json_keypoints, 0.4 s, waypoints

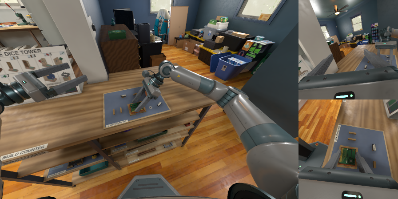R 515 53 37, -16 61 -78, 96 27 1, 61. L 549 308 239, 79 -61 -7, -61 -78 -11, 128. Camera 135 -3 471, 70 -4 -72, -5 -100 0
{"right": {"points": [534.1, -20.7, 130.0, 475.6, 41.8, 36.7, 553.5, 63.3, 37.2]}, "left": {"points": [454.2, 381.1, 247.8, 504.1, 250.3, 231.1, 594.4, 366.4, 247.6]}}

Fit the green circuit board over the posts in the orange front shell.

{"right": {"points": [534.0, -20.7, 126.0, 480.3, 43.1, 32.7, 548.8, 61.9, 33.2]}, "left": {"points": [453.9, 381.0, 248.1, 503.8, 250.3, 231.3, 594.1, 366.3, 248.1]}}
